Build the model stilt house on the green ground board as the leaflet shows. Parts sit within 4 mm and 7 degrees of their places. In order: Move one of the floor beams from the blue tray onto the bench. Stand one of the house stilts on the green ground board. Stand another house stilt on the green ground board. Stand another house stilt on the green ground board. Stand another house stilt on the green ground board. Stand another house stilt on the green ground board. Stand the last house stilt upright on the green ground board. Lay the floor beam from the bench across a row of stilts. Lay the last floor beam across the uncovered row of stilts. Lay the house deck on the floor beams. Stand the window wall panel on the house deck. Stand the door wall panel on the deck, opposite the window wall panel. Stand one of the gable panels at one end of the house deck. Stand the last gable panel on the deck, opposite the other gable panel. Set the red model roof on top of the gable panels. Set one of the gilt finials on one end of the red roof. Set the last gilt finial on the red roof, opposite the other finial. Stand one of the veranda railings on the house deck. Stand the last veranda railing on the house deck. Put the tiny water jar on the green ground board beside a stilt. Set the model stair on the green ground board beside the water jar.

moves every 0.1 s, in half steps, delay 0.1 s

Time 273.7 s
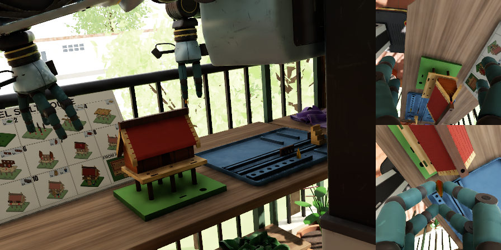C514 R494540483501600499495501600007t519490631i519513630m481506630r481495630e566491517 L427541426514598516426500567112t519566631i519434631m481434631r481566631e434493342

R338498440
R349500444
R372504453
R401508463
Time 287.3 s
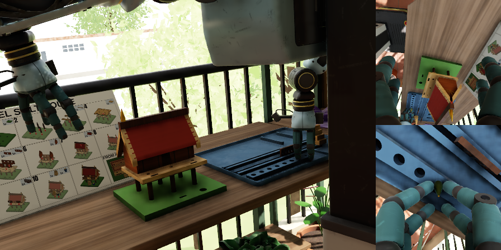C514 R575596507500600500537500593010t519487632i519513631m481511631r481487631e627485501 L427540426514598516426500567112t519566631i519434631m481434631r481566631e434494343

Rm500495500r500505500
Rr500505500
Rt500506498i500492497m500496498r500504498
Rt500510496i500486495m500490494r500509495
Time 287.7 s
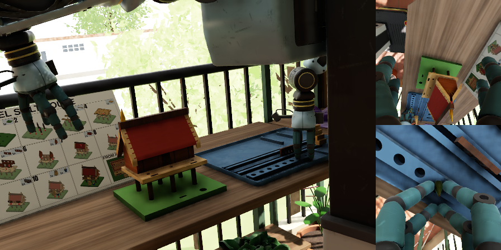C514 R575596507499600500537500593010t519487632i519513632m481506632r481492632e627485501 L427540426514598516426500567112t519566631i519434631m481434631r481566631e434494343

Rt500514494i500481492m500484491r500515492
Ri500481491
hold
hold
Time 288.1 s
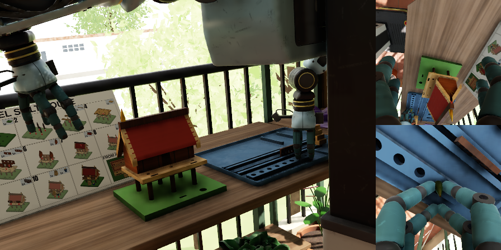C514 R576596507500600500537500593007t519489631i519512632m481505630r481493631e627485501 L427540426514598516426500567112t519566631i519434631m481434631r481566631e434494343

R502488499
R499470498
R487440497500498500500
R472412495500496500500
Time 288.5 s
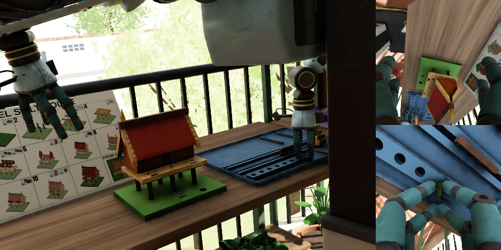C514 R575595507500600500537500593007t519489631i519512631m481505630r481494631e628484501 L427540426514598516426500567112t519566631i519434631m481434631r481566631e434494343

R444390489500490500500
R416376487500484500500
R384368482500478500500
R360366479500474500500
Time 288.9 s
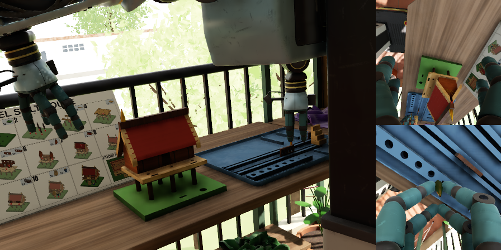C514 R568580506499600500533500594007t519489631i519512631m481505630r481494631e630479499 L427540426514598516426500567112t519566631i519434631m481434631r481566631e434494343

R343364474500470500500
R336364472500468500500e384548576
R334368472500466500500e358540579
R334374472500466500500e336526575
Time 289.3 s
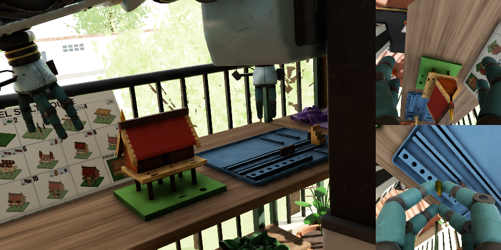C514 R545559503499600500519500598007t519489631i519512631m481505630r481494631e620485507 L427540426514598516426500567112t519566631i519434631m481434631r481566631e434494343

R334396472500466500500
R334420472500468500500
R339450473500468500500
R353476474501472502500
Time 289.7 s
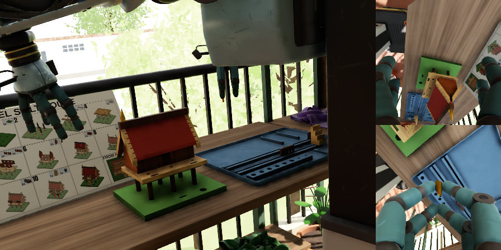C514 R519543499500600500501500600007t519489631i519512631m481505630r481494631e594490517 L427540426514598516426500567112t519566631i519434631m481434631r481566631e434494343

R377494478501476502500
R407508482501482502500
R440514487500488503500
R466518494
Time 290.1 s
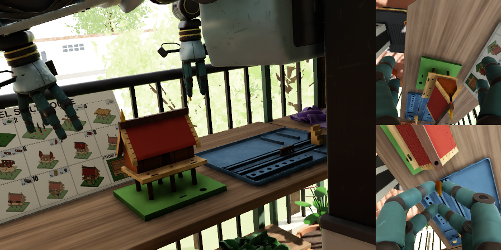C514 R498540496501600500487500599007t519489631i519512631m481505630r481494631e572491518 L427541426514598516426500567112t519566631i519434631m481434631r481566631e434493342

R485514497500496503500
hold
hold
hold
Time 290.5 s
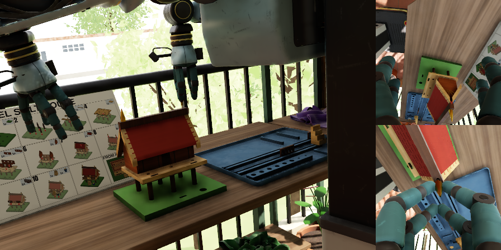C514 R494542495500600500484500599007t519489631i519512631m481505630r481494631e567493517 L427540426514598516426500567112t519566631i519434631m481434631r481566631e434493342

hold
hold
hold
R506498501
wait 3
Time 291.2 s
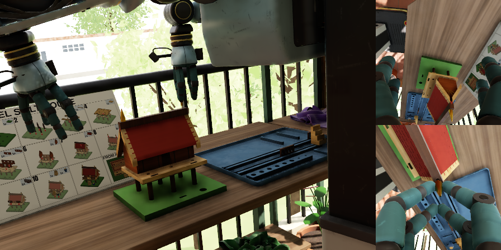C514 R494542495499600500484500599007t519489631i519512631m481505630r481494631e568493517 L427541426514598516426500567112t519566631i519434631m481434631r481566631e434493342

hold
R503500500503492500500
R501500502503478500500
R501500504504464502500
R501500504506456501500e498490501
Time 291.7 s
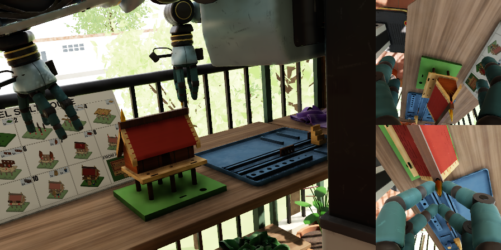C514 R494542496499600501480499598007t519489631i519512631m481505630r481494631e568493517 L427540426514598516426500567112t519566631i519434631m481434631r481566631e434493342

R501500504507454502500
R501500504507452502500
R501500504507452502500
R501500504507452502500
